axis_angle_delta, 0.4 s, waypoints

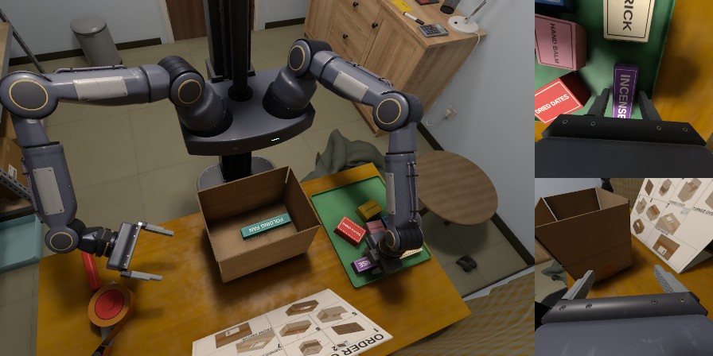R 457 -360 155, 37 83 -42, 92 -40 0, 108. L 638 229 30, 1 0 -100, 100 0 1, 52. Base. Camera 741 -224 918, -47 23 -85, 34 94 7

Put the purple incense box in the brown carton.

right position: 0.0 0.0 0.0
left position: 0.0 0.0 0.0; rotation: -0.39 0.90 0.17 0.2; gripper: 4.7
base: 0.0 0.0 0.0
